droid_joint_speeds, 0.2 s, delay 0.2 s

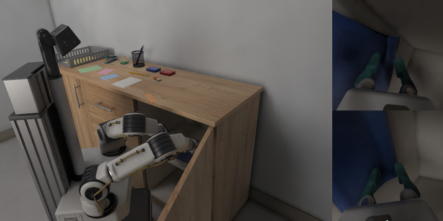R joints -2 61 45 87 -44 6 -85, 514 211 462, 32 67 -67, 47 50 73, 32. L joints -60 58 -69 141 38 8 119, 343 358 462, 14 72 -68, 46 56 69, 32. Torso joints 197. Camera 316 -885 1278, 2 89 -45, 100 -5 -6

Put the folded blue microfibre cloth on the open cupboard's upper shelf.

[-0.13, 0.27, 0.08, -0.40, -0.06, 0.00, -0.11, 0.55, 0.30, 0.12, 0.08, -0.22, 0.04, -0.16, 0.00, 0.55, 0.000]
